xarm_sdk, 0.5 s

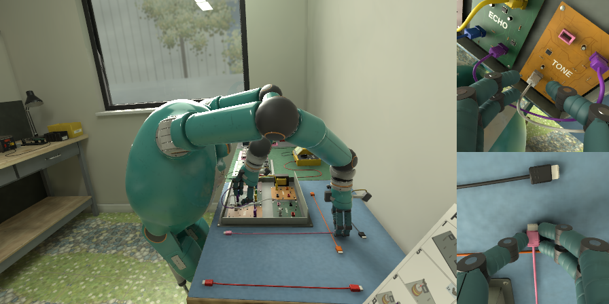R 537 -225 17, 0 1 -100, 0 -100 -1, 10, tips 0 -13 145, 12 14 146, -12 14 147. L 225 -96 72, -33 28 -90, 40 -82 -41, 28, tips 0 23 145, 12 -22 146, -12 -22 147. Base. Camera 305 -937 501, -13 95 -28, 99 11 -8
right.set_servo_cartesian([536.6, -225.5, 17.2, -179.3, 0.0, -0.1])
right.set_gripper_position(68)
right.move_thumb(0.0, -13.4, 145.2)
right.move_index(11.5, 13.8, 146.5)
right.move_middle(-11.5, 13.7, 146.7)
left.set_servo_cartesian([224.6, -95.7, 72.1, -155.7, 9.3, 30.0])
left.set_gripper_position(191)
left.move_thumb(0.0, 23.3, 145.3)
left.move_index(11.5, -22.3, 146.1)
left.move_middle(-11.5, -21.9, 146.6)
base.move(0.0, 0.0, 0.0)

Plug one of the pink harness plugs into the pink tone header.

right.set_servo_cartesian([536.6, -225.5, 16.9, -179.4, 0.0, -0.1])
right.set_gripper_position(0)
right.move_thumb(0.0, -1.6, 140.3)
right.move_index(11.5, 5.1, 143.1)
right.move_middle(-11.5, 4.1, 143.2)
left.set_servo_cartesian([239.7, -94.0, 95.0, -155.6, 9.3, 30.0])
left.set_gripper_position(201)
left.move_thumb(0.0, 24.4, 145.3)
left.move_index(11.5, -22.7, 146.1)
left.move_middle(-11.5, -22.7, 146.5)
base.move(0.2, 0.0, 0.0)
